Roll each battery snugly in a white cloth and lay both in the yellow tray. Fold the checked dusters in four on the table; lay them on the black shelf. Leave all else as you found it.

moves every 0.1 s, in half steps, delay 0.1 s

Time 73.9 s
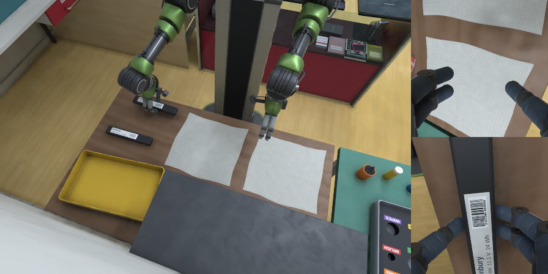C562 R444715410500600500463500407032t500476645i512525647m488525647e479627461 L552698366488591461527540587060t500539646i512462646m488462646e594622447

R579490467
R583492465
R585494464498498498500
R585494464
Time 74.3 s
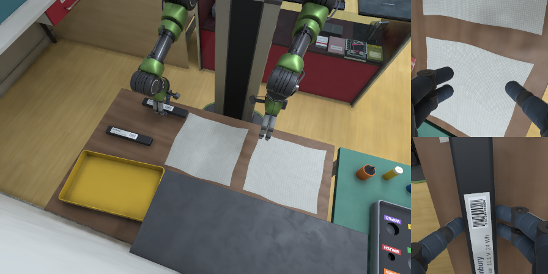C562 R456714405499600500464500407032t500476645i512525647m488525647e478627463 L552698366488591461527540587060t500539646i512462646m488462646e594622447

R583496467500498498500
R581496467
R579498469
R577498469
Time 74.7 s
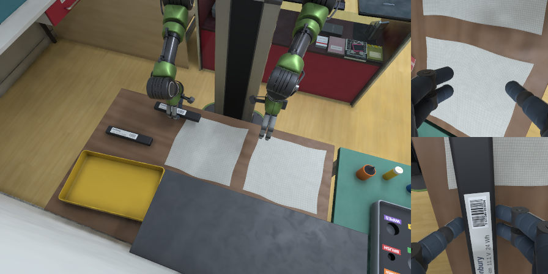C562 R469713399499600500465500406032t500476645i512525647m488525647e476627462 L552698366488591461527540587060t500539646i512462646m488462646e594622447

R577500469
R577500469
R579500469
R579500469498498498500
